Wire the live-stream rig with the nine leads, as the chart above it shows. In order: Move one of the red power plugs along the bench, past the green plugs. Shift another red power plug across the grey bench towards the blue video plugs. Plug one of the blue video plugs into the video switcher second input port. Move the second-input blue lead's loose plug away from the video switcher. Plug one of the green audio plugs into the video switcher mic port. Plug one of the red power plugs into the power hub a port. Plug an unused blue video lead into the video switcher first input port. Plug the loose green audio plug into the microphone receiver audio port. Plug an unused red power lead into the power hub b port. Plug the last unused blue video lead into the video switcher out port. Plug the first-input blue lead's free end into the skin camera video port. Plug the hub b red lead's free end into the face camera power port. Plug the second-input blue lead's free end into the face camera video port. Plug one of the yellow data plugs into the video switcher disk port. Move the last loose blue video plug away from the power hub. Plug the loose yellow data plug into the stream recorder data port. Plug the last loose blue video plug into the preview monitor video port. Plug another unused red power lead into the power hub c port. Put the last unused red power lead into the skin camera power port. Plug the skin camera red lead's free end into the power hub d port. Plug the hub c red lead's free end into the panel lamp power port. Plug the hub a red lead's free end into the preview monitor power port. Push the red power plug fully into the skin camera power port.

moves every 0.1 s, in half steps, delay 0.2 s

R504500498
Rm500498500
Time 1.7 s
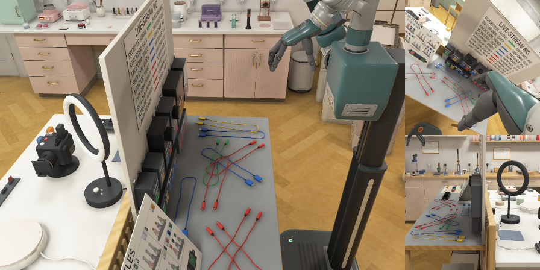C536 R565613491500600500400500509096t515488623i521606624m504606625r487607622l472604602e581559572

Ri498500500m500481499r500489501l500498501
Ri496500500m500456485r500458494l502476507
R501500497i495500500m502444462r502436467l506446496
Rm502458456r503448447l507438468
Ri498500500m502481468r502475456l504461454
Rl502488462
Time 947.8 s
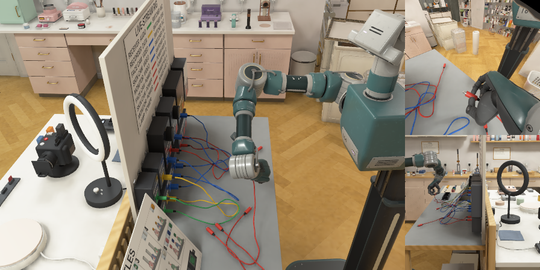C536 R536709482472582550593509536001t518535606i519557608m506545562r490543556l478542551e539634520

R469460591492470508500t503518488i504481486r500501499e538436586
R470460590492470508500t501514491i503485490e543458597
R471460592492470508500t502517489i504483488e550472605
R469462593492470508500t501513492i503486491e560476607
R469468593492470508500t501512493i502488492
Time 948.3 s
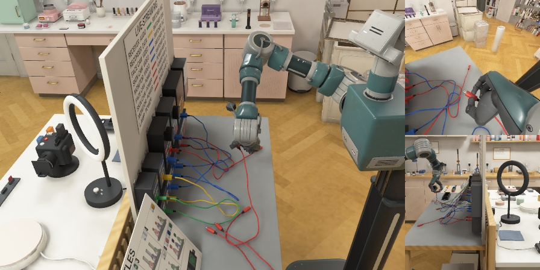C536 R527698506454582534578519559000t519535606i518556608m506545562r490543556l478542551e548617544

R469472593492468506500e573510613
R468478596489468505500t501515491i502485489
R467488598489468505500
R468506596491468504500t503515491i499485489
R470522588491468504500t503517489i502483487e585568584
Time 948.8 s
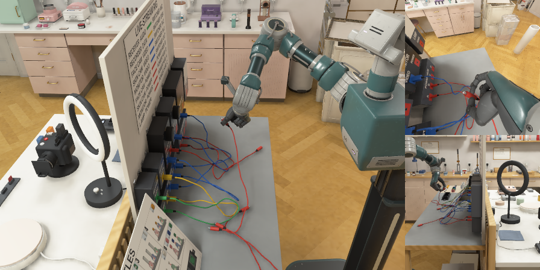C536 R516689533442581508554531578001t518535606i523556608m506545562r490544555l478542551e567617574

R473546581491472504500t503520487i503480485e571588568
R475566575493476503500t503523484i504479483r500499500e563576552
R476576568493478503500t504525482i506477481e548556532
R478580561492478501500t504526481i506476480e540552524
R480582560492478501500e536548520
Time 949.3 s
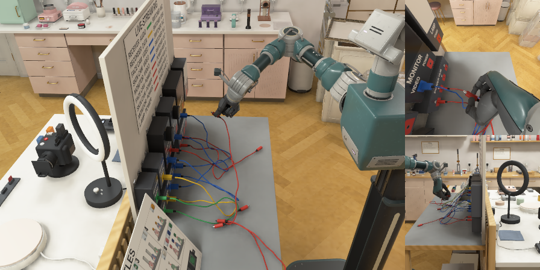C536 R508695554441579487533539586001t518535606i519556608m506545562r490544555l478542551e587633594

R479582563492480501500
R475582560494480500500
R468580554494482500500
R458570539496488500500e470520491
R446556522497494499500e448518480
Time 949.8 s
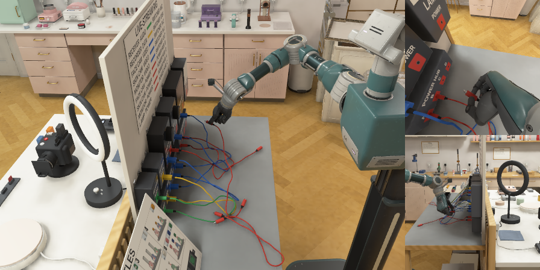C536 R501719572445577468513546588000t519536606i519556608m506545562r490543556l478542551e595643598

R444536506
R452518500
R476506499500500500500
Rt502522485i505478483r499501500
Rt501518488i504482486m500501498r499501499l500501499
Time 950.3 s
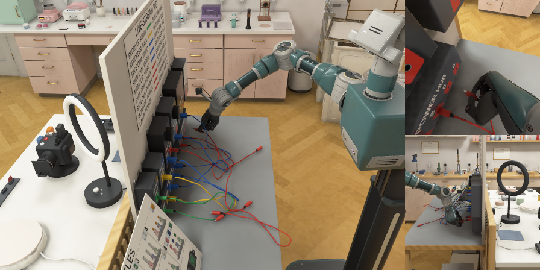C536 R488732579448577463508548588000t519536606i519556608m506545562r490543556l478542551e584647594

R503498497501500502500t500514492i503485490r500501498
Rt500511494i502488492m500501499r500501499
Rm500500501
hold
Rt502512493r500499501l500499501
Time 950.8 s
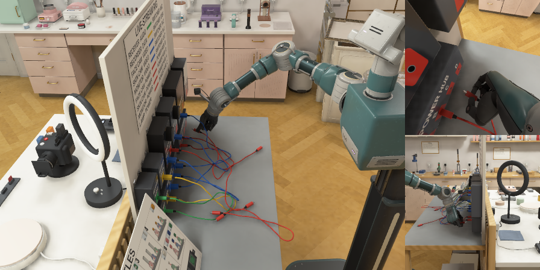C536 R487732579447576463507548587001t518535606i519556608m506546561r490544554l478543550e583647593

hold
R503498497
hold
hold
hold
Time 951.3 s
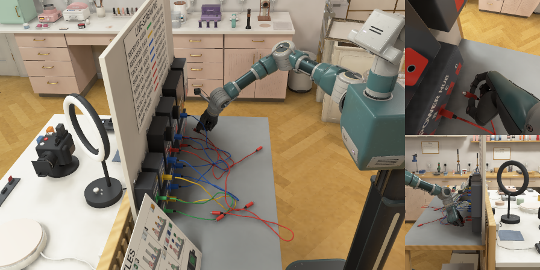C536 R487732579447576463508548588001t518535606i523556608m506546562r490543555l477542551e583647593

hold
R485506500499500498500
R466512501500498494500
R465510499
R474500500t503513492i498488491m500499501l501500500
R486496502
R491496499
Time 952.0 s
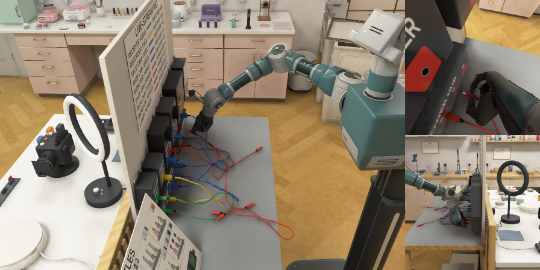C536 R481734579450578462508548587001t518535606i523556608m506546562r490543556l477542551e577648590

R496496500
R497494499
R500492500
R500490500
R500490500
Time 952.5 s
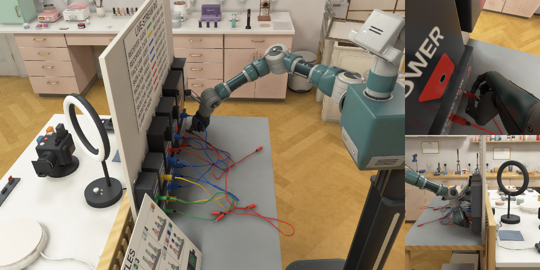C536 R478733579450578462508548587001t519535606i521556608m506545563r490543556l478542551e575648588

R498492501
R493494499500502504500t503515491i501485490
R490494496501504508500t504518489i502483488
R491496495t504521487i502481486
R494498496t504523485i505479485
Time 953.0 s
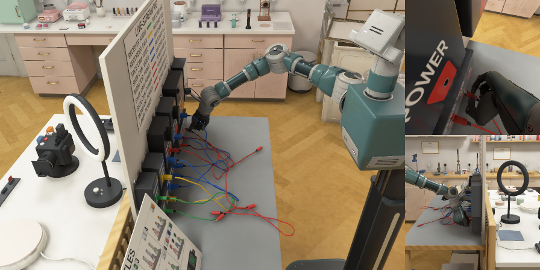C536 R478732580449577463508548587001t518535606i520556608m506545563r490543556l478542551e575648589

R495498498499500503500t503526482i505478483
Rt503527481i506477482
R497498497500500500500
hold
hold
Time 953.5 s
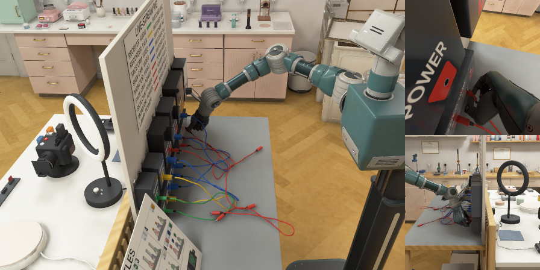C536 R477731580445575464508548587000t521535606i519556607m506545563r490543556l478542551e575648589

hold
hold
hold
hold
hold
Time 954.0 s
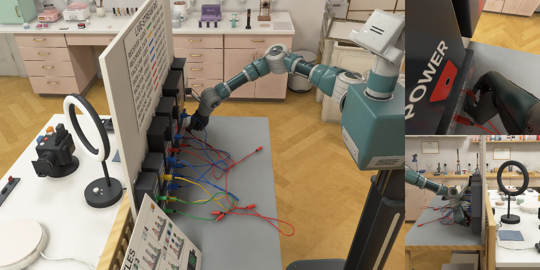C536 R477731580445576464508548587000t523536606i519556607m506545563r490543556l478542551e575648588

hold
Rt499525480i506476481
R498496496
hold
R503498497
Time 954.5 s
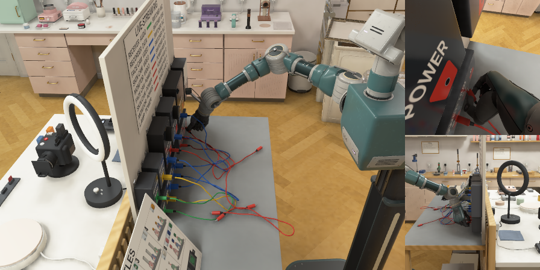C536 R477732580445576464508548587000t523536606i519556607m506545563r490543556l478542551e575648588

R509498496
R518498497
R526498496
R531498496t499522484i505478484m500501499
R531498496t498518487i504481487m500501498r500501498l500501499
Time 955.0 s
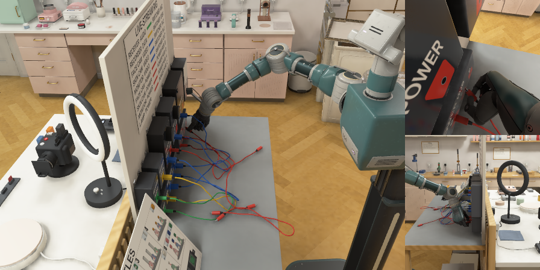C536 R478731579446576464508548587000t522536606i519556608m506545563r490543556l478542551e577648589

R520498496t497514490i503485490
R509498496t498511492i503488492r500501499
Rm500500501
hold
hold
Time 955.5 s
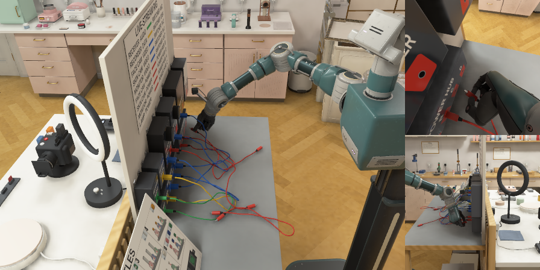C536 R484731579446576464508548587001t519535606i519556608m506546561r490544554l478543550e581648592

Rt500512493r500499501l501499501
R515498500503502501500
R540498503512508502500
R558500509520514502500e526496515
R556500514527518502500e514496507
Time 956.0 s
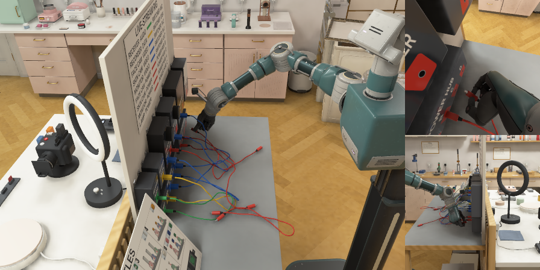C536 R484731579446576464508548587001t519535606i518556608m506546562r490543555l478542550e582648593

R546502516530520500500e497500499
R536504518532520500500t500513492i503486491
R531504517533520497500t500516490i503484489
R532504519533520497500t500512493i503487492
R531508517531518496500t500513493
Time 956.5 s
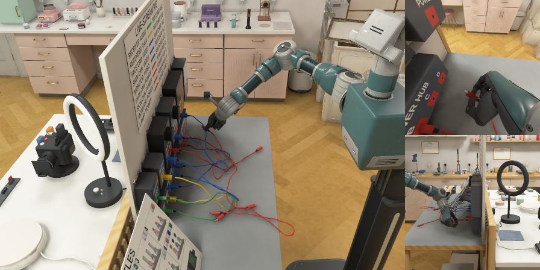C536 R497732584441581492523526594001t519535606i519556608m506546562r490543556l478542551e584647594

R526518515526516496500t500511494
R517530510517512495500
R508538503509506496500
R504532500
R504516498
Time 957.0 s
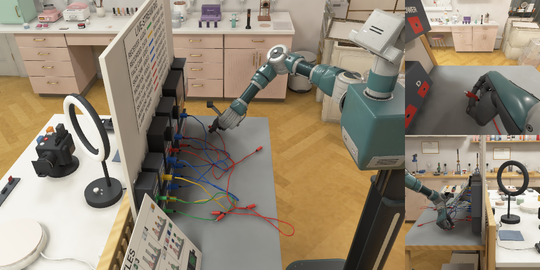C536 R503737590445581521537501593001t517535605i518557608m506546562r490543556l478542551e577651590

hold
hold
Rt501511495i503489493
Rt500505498i501495497
Rt500500499i498500500
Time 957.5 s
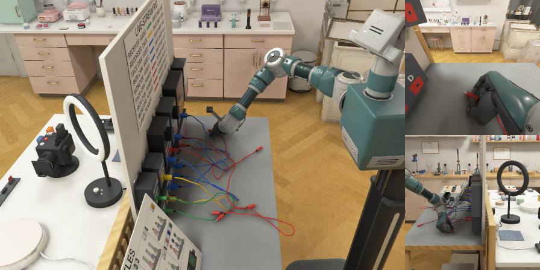C536 R504741591446581522538500593001t517535606i518556608m506546562r490543556l478542551e575653588

Rt501499499i495502500
Rt501498500i498502500
Rt500497500i499502499
Rt500496500i499503500
Rt500495501i499506500m500499505r500498504l500499504
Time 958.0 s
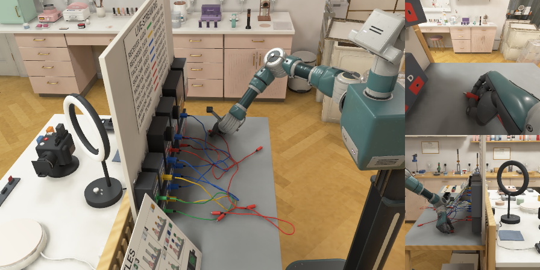C536 R504741591446581522538500592004t517533606i518558608m506546562r490543556l478542551e575653588

Rt500497501m500499506r500499503l500499503
Rm500498508r500498507l501498506
Rm500499507r500499504l500500503
Rl500500503
Rm500500504r500500502l500500502
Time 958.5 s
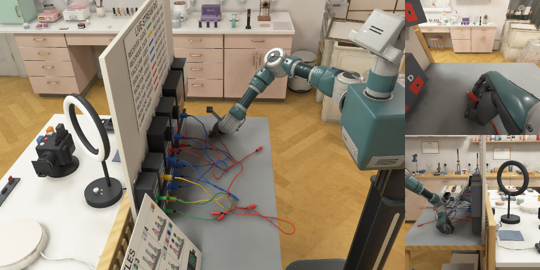C536 R504741591446581522538500593011t517528607i517565608m506544568r490541559l478540554e575653588

hold
Rr500500502
Rr500500502l500500501
R501478497
R503450497r500500502
R508440492500510500500l501499501e507474506
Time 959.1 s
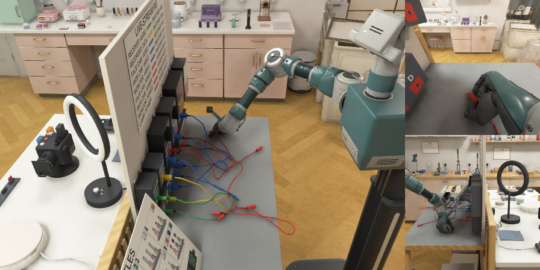C536 R504741591446581522538500593011t517528607i517565608m506543574r490540564l478540558e575653588

R513450484499524498500
R514468477498532496500
R516484476498536494500
R519494477496536495500
R517496478497534497500
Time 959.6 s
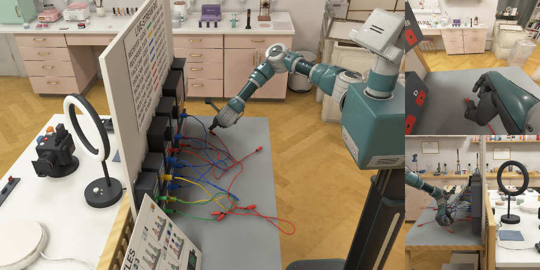C536 R506730588451582529551500586011t517528607i517565608m506543574r490540566l479539559e575648588

R516496482498528496500
R513496484499522498500
R509498490499514498500
hold
hold
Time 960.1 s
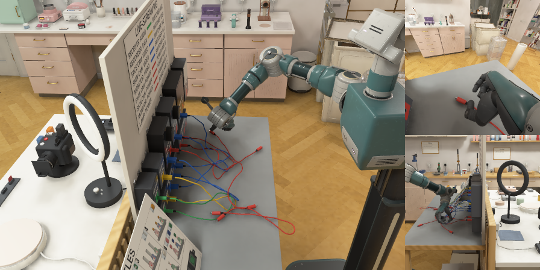C536 R510729584463584539573500569011t517528607i517565608m506543574r490540566l479539560e569649584

R489516511500504500500
R477536523500508500500
R473550524500510500500
R478550520501508502500
R489542511
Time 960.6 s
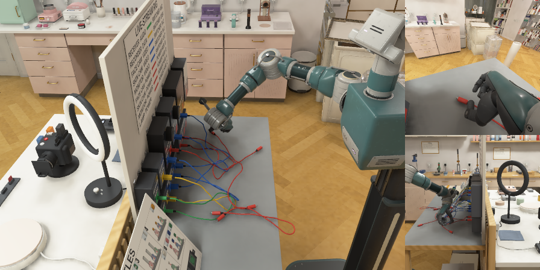C536 R508733586466585541576500565011t517528607i517565608m506543574r490540566l479539560e566652581

R499532503
R504518498
R504506498500500500500
R502502499
Rt500501500
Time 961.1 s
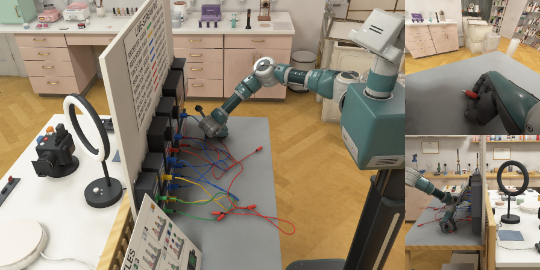C536 R505743589467584542579500562011t518528606i517565608m506543574r490540566l479539560e563657577

hold
hold
R504498498506500504500t500504500i501496500
R506496500510500509500t500505500i501495500
R506496500508500508500i501495500
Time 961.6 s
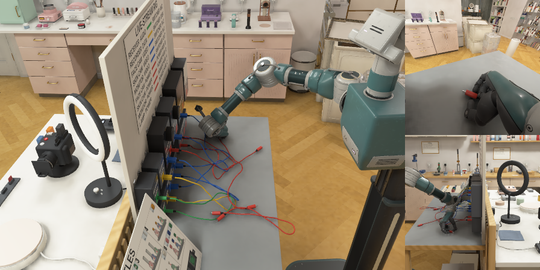C536 R505743589467585542579500562010t518529606i517565608m506543574r490540566l479539560e563658577

Ri500495500
Ri500495500
Rt500499500i500499500
Rt501509495i502489494m500500498r500500498l500500499
Rt502521488i504480486m500500497r500500497l500500498
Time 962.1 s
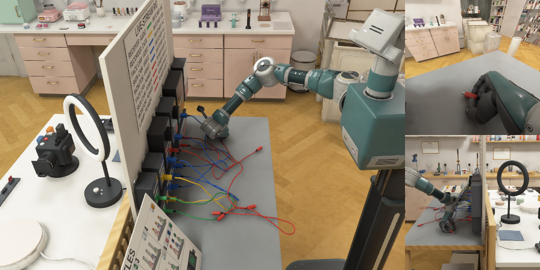C536 R505742590464581546579500561002t518533606i518558608m506543574r490540566l479539559e563658577

Rt503528481i506475480m500500497l500500497
Rt503527481m500500497r500500497
R502496499i506475480m500500497r500500497l501501497
R502494499m500500497
R502490499t504525482i506476481m500500497r500500497l501501498
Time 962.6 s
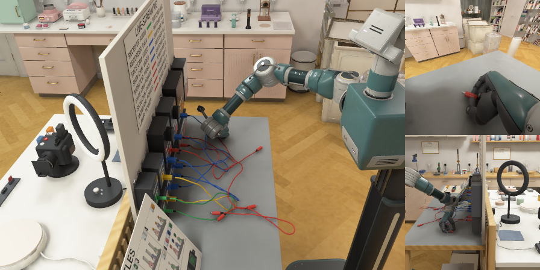C536 R505742590464581546579500562000t518535606i519557608m506543571r491540563l479539557e563657578

R501484497501498502500t503521486i505478484m500500497l500500498
R500480496499492503500t502517489i504482488m500500497r499500497l500500498
R500480496496484506500t501512492i503485491m500500497l500500498
R500476494493476509500t501512493i503486492m500500497r500501497l500501498
R497472493489470511500r500501498
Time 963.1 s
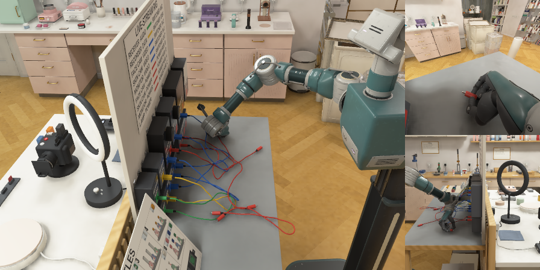C536 R505739589462581545577501563000t518536606i518557608m507544566r491540559l479540553e564656579

R492476490485468511500
R485484489482468510500m500502499r499501499l500501499e538482530
R478490488480468510500e534484525
R477492486480468508500
R479492487479468507500t502514491i503486490r500502500
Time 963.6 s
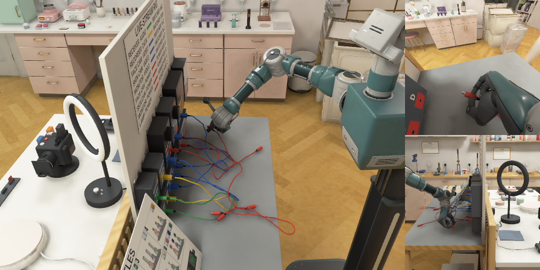C536 R503734587447581526560514579000t518535606i518556608m507544563r490541557l479541551e574650588

R478490490477468507500t502513492i503487491
R478492488476466506500
R478492488478466505500t501516491i503484490
R475494487482470503500i503485490r500500499
R471494488486472502500t501513493i503487492
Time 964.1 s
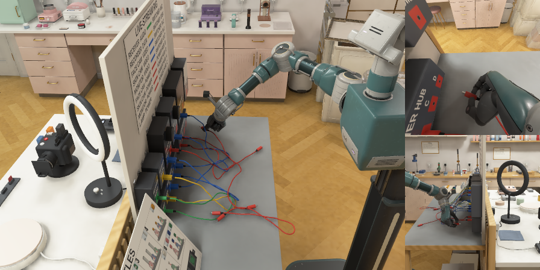C536 R496732583439579493533534588001t518535606i519556608m507545562r490543556l478542551e584648594

R472496490489476500500
R477498492492482501500
R489498494
R498498496498496501500
hold
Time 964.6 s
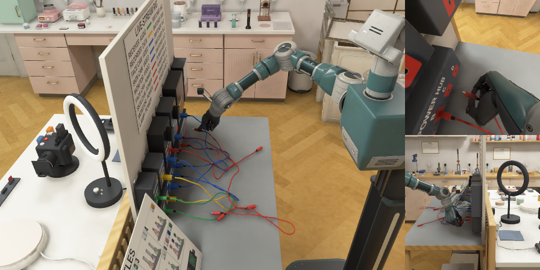C536 R489731579443575467510546588001t518535606i518556608m507545562r490543556l478542550e585648594

hold
R483508501500496494500
R466514501499492487500
R462510498
R473502498500498496500
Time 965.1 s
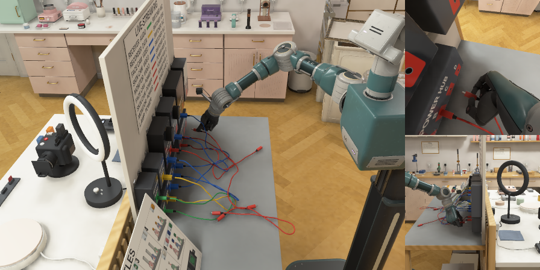C536 R486732579445575463507548587001t518535606i518556608m507545562r490543556l478542550e584649594

R485496500
R492496501
R496496502
R497492499
R497490497
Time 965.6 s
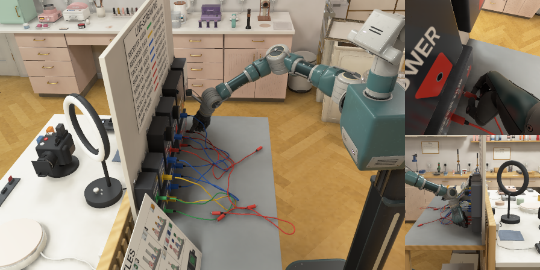C536 R479733579450577462507548588001t518535606i518556608m507545562r490543556l478542550e576649589

R497490499501502502500t501514492i503486491e492492497
R492490497500502506500t502517490i504483489
R488492496501504508500t503520487i505481486
R490494496t503522485i505478483
Rt504524483i506476481
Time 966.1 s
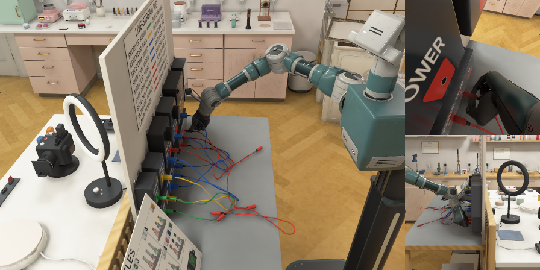C536 R478732580449577462507548588001t517535606i518557608m507545562r490543556l478542550e576648589

R492492497499500503500t505527480i507475478
hold
Rt505526481
R490492496500502506500
R485490495502504510500
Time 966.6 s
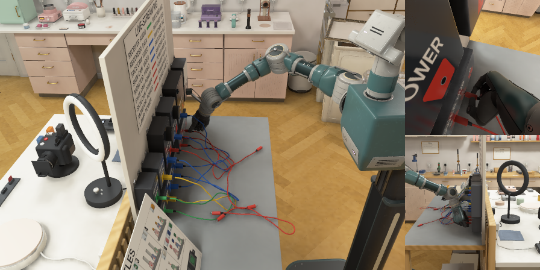C536 R478732580446576463508548587001t517536606i518557608m507545562r490543556l478542550e576648589

R481488495502504510500
R478488494499502509500
R478488494
R478488494
hold
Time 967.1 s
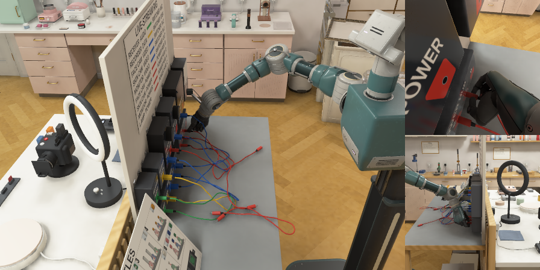C536 R476732580442574465508548588000t516536605i518558609m507545562r490543556l478542550e575649588

R480490493
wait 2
R492494497t503514492i503484491
R502498499t501500500i500499500
R502498499t500499500i500501500
R503494497t499498500i499502500
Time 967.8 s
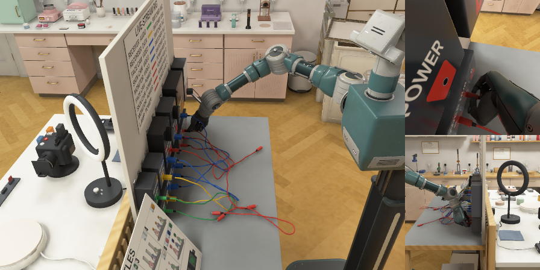C536 R476732580441573465508548587000t515537605i518558609m507545562r490543556l478542550e575649588

R516474496t500498500i500502500
R532450493t500497500i500502500
R556434488t501494501i499506499m500499504r500499504l501498502
R570430482502500499500t502495501i500505499m500499506r500499503l500498505
R562426466504500498500i500503499r500498507l500499504
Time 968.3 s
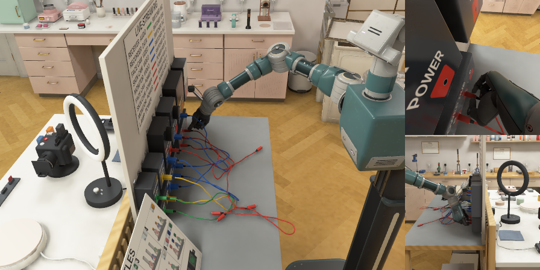C536 R478727579441572465507548587005t515534605i518562609m507545562r490543556l478542550e580647591

R543420447506500500500m500500506r500499504l500499506
R527420435508500499500m500500505e504476500
R518420430508500499500i500499500m500499505r500500502l501499504
R518422423510500498500r500500502
R521428420510500498500r500500502
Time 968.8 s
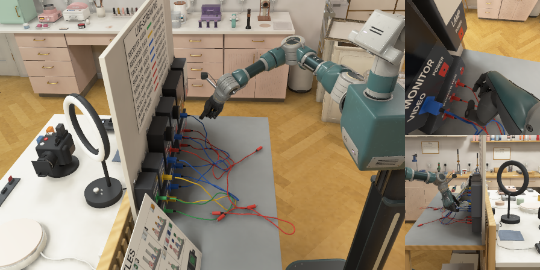C536 R492707570441574468507544589011t517529606i518566608m507544571r490541562l478539557e591642597

R521438415510500498500r500500502
R523450408510498498500
R524468401512498497500e443466463
R524484397512500497500e435466453
R525494394513500499500e429472443
